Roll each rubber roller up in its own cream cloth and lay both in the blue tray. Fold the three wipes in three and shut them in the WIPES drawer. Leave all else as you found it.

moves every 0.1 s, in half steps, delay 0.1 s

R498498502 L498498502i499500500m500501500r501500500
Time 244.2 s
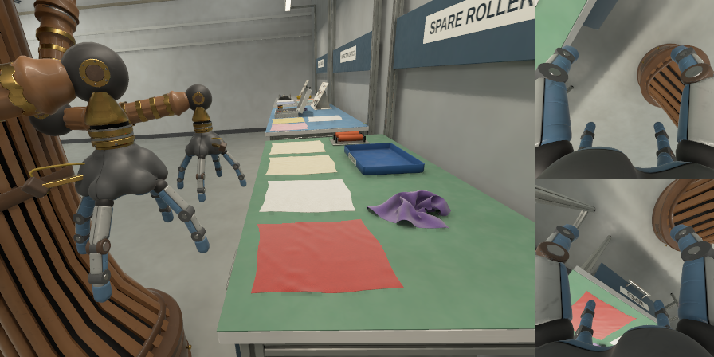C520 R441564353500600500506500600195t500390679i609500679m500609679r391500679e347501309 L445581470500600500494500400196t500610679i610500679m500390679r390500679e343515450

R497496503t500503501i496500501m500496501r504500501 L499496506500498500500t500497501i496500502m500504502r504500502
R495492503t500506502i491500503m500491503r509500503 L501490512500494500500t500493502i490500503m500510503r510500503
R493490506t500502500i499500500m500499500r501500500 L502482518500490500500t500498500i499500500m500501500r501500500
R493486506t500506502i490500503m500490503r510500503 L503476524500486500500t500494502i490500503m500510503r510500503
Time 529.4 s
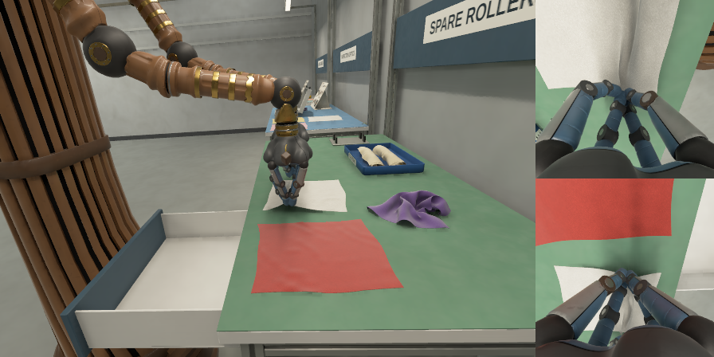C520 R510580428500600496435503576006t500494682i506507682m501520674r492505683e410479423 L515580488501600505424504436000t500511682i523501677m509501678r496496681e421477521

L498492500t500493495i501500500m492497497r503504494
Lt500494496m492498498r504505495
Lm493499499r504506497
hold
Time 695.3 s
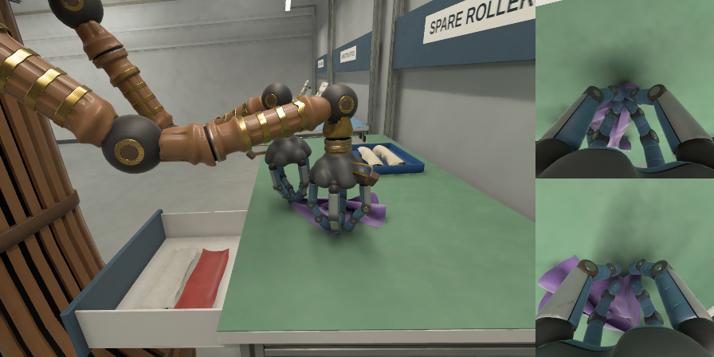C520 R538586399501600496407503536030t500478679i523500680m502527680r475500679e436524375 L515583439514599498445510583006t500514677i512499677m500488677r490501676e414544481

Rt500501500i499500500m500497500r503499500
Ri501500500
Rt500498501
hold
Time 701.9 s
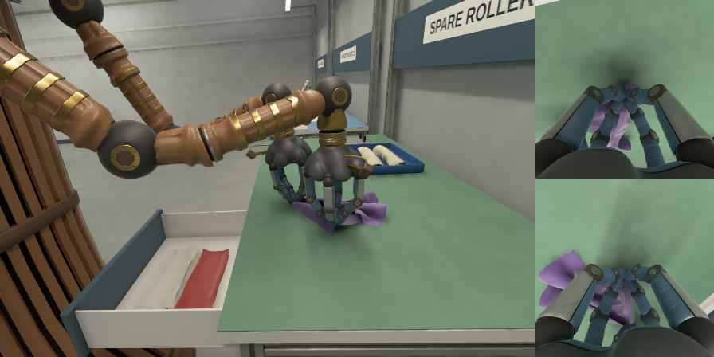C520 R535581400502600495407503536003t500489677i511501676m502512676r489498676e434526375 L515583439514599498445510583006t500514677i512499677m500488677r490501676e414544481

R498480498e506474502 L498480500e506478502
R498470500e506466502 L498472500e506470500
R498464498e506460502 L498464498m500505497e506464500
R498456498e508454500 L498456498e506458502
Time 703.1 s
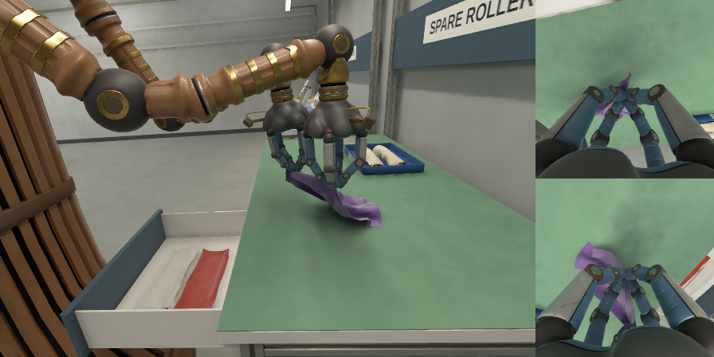C520 R535558399502600495407503536003t500489677i511501676m502512676r489498676e434504375 L515559439514599497445510583006t500514677i512499677m500488677r490501676e415522482

R498456498e506452502 L498456500e506456502
R496458500e506454500 L498458500e506456500
R496456498e506454500 L498456498e506456500
R498458498e508452500 L496458498e506456502
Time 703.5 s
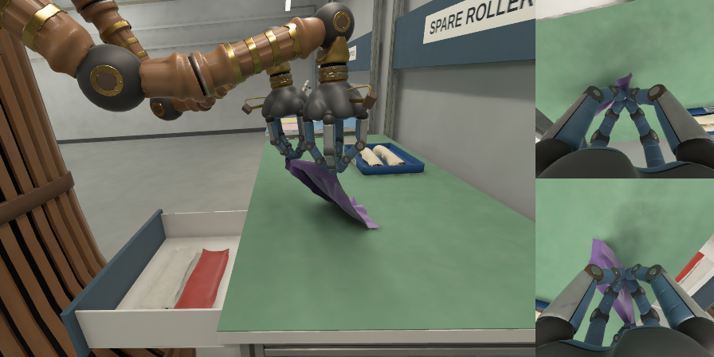C520 R535549400502600495407503536003t500489677i511501676m502512676r489498676e434495375 L515550439514599497445510583006t500514677i512499677m500488677r490501676e415513481

R498456498e508452502 L498456498e506456502
R498458498e506452502 L498460498e506456502
R498458498m498485491e506452502 L498458498e506456502
R498458498e508452500 L498456498e506456500
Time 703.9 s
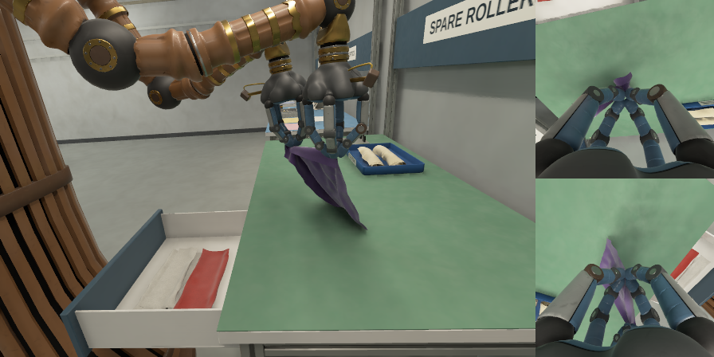C520 R535539400502600495407503536003t500489677i511501676m502512676r489498676e434486375 L515540439514599498445510583006t500514677i512499677m500488677r490501676e415504482

R496456498e508452500 L498456498e506456500
R496454498e508452500 L496456498e506454502
R498456498e508452502 L496458500e506454502
R498458498e508452502 L498458500e508456502
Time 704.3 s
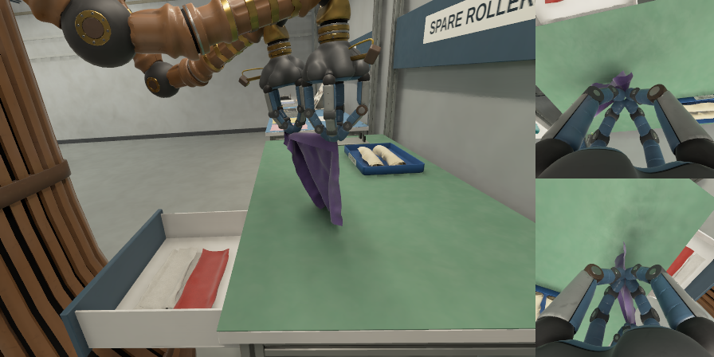C520 R535529400502600495407503536003t500489677i511501676m502512677r489498676e434476375 L515531439514599498445510583006t500514677i512499677m500488677r490501676e415495481

R498458498e508452502 L498456498e508456502
R498458498e508452500 L498456498e508456502
R496456498e508452500 L498458498e508456500
R496460498e506454502 L498462498e506456500
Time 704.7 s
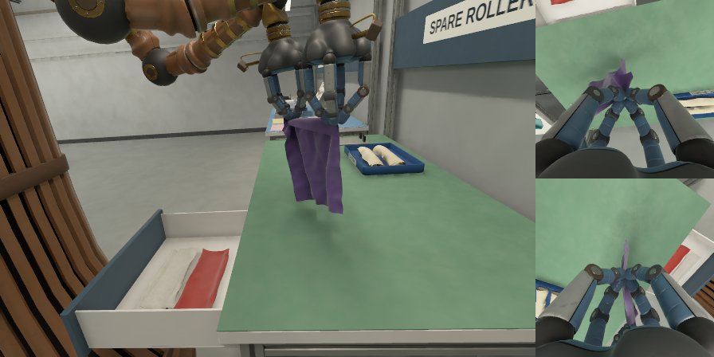C520 R535520400502600495407503536003t500489677i511501676m502512677r489498676e434467375 L515522439514599498445510583006t500514677i512499677m500488677r490501676e415486482

R498468498e506454502 L496468498e504458500
R498476498e506460500 L496476498e504466500
R496484498e508474500 L498484498e506478502
R496494498 Le508492502
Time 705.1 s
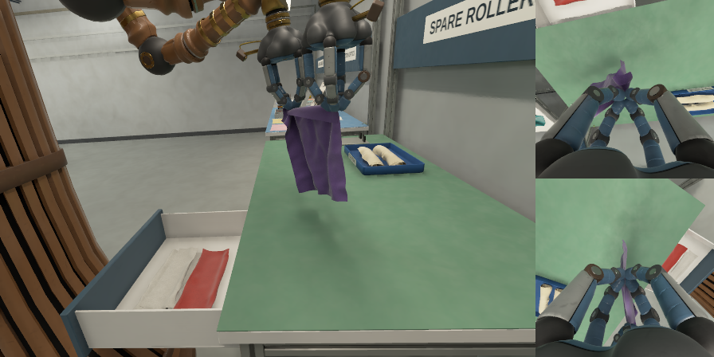C520 R535514400502600495407504536003t500489677i511501676m502512677r489498676e434459375 L515516439514599498445510583006t500514677i512499677m500488677r490501676e414478481

hold
hold
hold
hold
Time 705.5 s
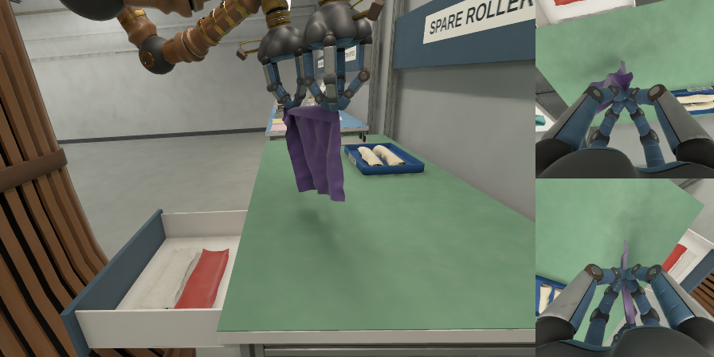C520 R535514400502600495407503536003t500489677i511501676m502512677r489498676e434459375 L515515439514599498445510583006t500514677i512499677m500488677r490501676e414477481

hold
hold
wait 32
R500498492500502498500 L504498494
R503498486502504498500 L511498489500500498500
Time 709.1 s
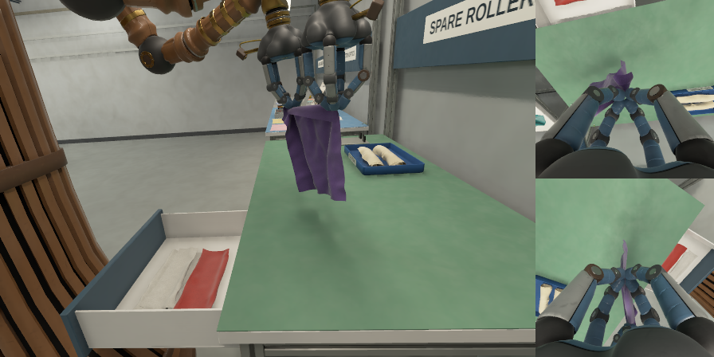C520 R535514399502600495407504537003t500489677i511501676m502512677r489498676e434459375 L516515439514599497445510583006t500514677i512499677m500488677r490501676e414477481

R507498478502508496500 L521498485500498496500
R511498473502510494500 L527498481498496496500
R512500469502510492500 L533496478498496494500
R514502467502512492500 L537496478500496494500t500495497i493501496m500507496r505499497
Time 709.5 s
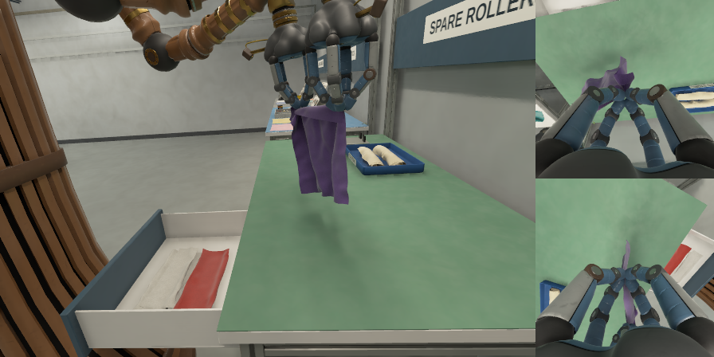C520 R537514396505600496409506541003t500489677i511501676m502512677r489498676e433459373 L520515436516599497444511582006t500514677i512499677m500488677r490501676e418475481

R516502467502512492500 L539498476500496494500t500496498i494501497m500506497r504499498
R518500467501512490500 L539498476498496492500t500494497i492501496m500508496r506499497
R518500469501512490500 L539498476498496492500t500493497i490501495m500509495r508499496
R521502471504514492500 L541496476500496492500t500492495i488501493m500511493r510499494
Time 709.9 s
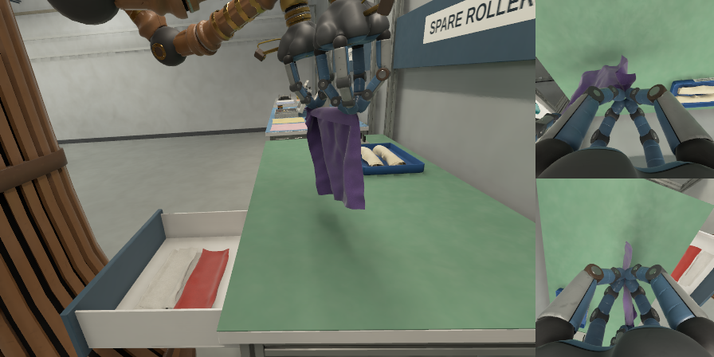C520 R542515389510599497414511549003t500489677i511501676m502512677r489498676e433461371 L530515431520598497442514580006t500514677i512499677m500488677r490501676e425472480

R521502471504514492500 L541496478500496492500t500490494i486501492m500513492r512499493
R523502473501512490500 L541498480498496492500t500489494i484501491m500515491r513499492
R523502475501512490500 L541500482498498492500
R523502475501510490500 L541498482500498492500
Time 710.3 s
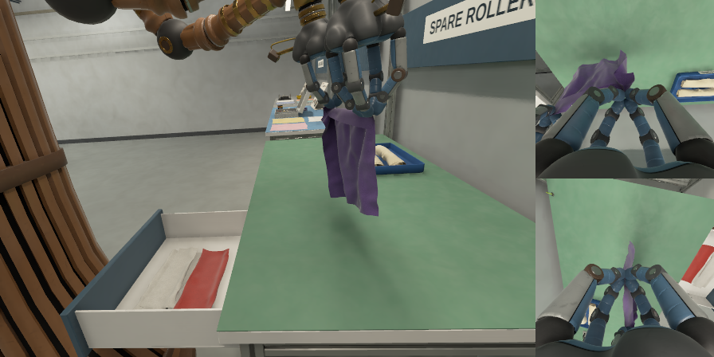C520 R547516383516599497420515558003t500489677i511501676m502512677r489498676e433461369 L539515426525597497440517578005t500513677i511499677m500489676r491501675e432468478

R523502475499510490500 L539500482500498492500
R525504477499510490500 L541502480498498492500m500515491r513499492
R527504479501510490500 L541504482498496492500i484501490
R527504481501510488500 L541504482500496492500
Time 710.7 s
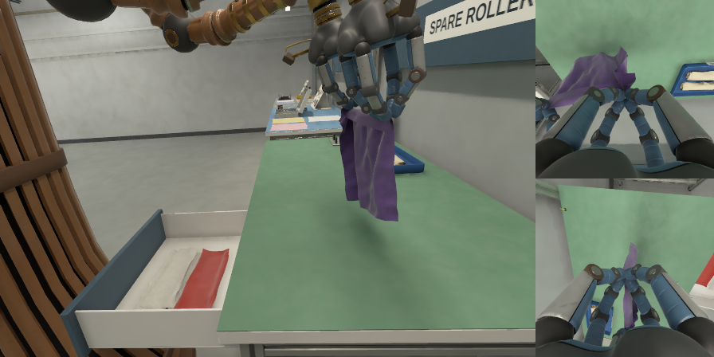C520 R555517377524597496427520565003t500489677i511501676m502512677r489498676e434460367 L551516422530595497440521577005t500513678i511499677m500489676r491501675e438463475

R527506481499510488500 L541506484500498492500
R527508481499508490500 L539506486500498492500
R525506483500508492500 L535506488500498494500
R521504487500508492500 L529504488500498494500
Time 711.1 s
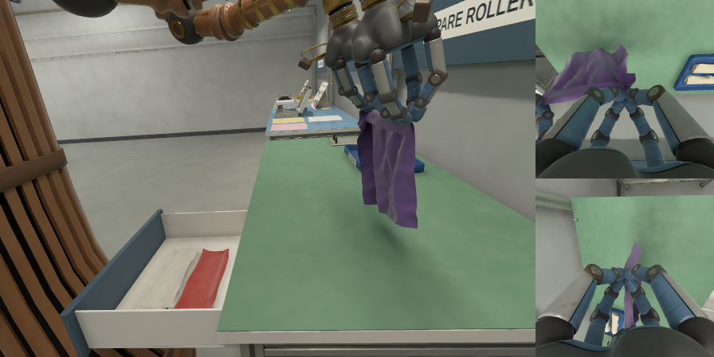C520 R562519373530595495433525570003t500489677i511501676m502512677r489498676e436459366 L561518418534594498439524575005t500513678i511499677m500489676r491501675e444459471

R518502491500506492500 L524504491
R510500493500504494500 L514502493498500496500
R496504496 L498504498
R484508501500500500500e500498506 L484510503t500491495i487501492m500513493r510499494
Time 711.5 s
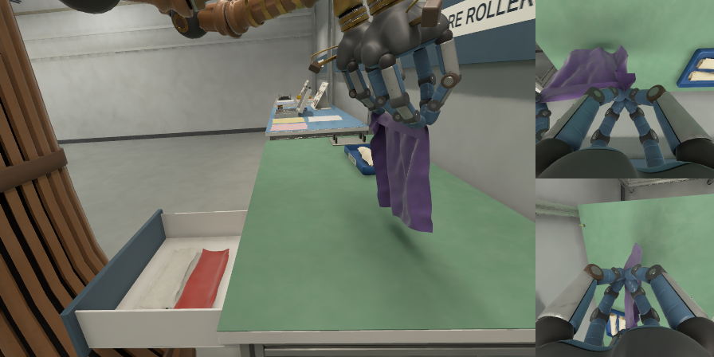C520 R566520371534594493437528573003t500489677i511501676m502512677r489498676e437458365 L566519417536593497439526575005t500513678i511499677m500489676r491501675e447455469

R476512503500500502500 L476514503500500500500t500495497i493501496m500507497r505499498
R470516502500500502500 L470516502500500502500t500496498i494501497m500505498r503499499
R466520500500500504500 L466518502
R462522502500500506500 L460522502502500502500
